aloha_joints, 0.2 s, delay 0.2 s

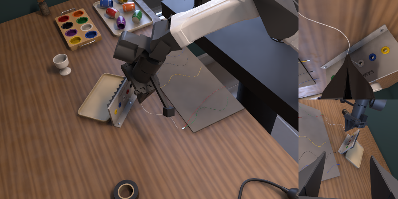R joints -56 -34 156 81 20 26, 216 -233 1013, 71 64 -31, 66 -45 60, 75. L joints 36 45 72 37 76 -48, 487 -26 854, 21 -45 -87, 98 9 19, 0. Camera 713 549 1547, -27 -61 -75, -86 50 -10
[0.636, 0.788, 1.252, 0.637, 1.334, -0.832, 0.00, -0.977, -0.592, 2.717, 1.419, 0.342, 0.462, 1.00]

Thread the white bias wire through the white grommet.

[0.636, 0.805, 1.252, 0.637, 1.334, -0.832, 0.00, -0.977, -0.592, 2.717, 1.419, 0.342, 0.462, 1.00]
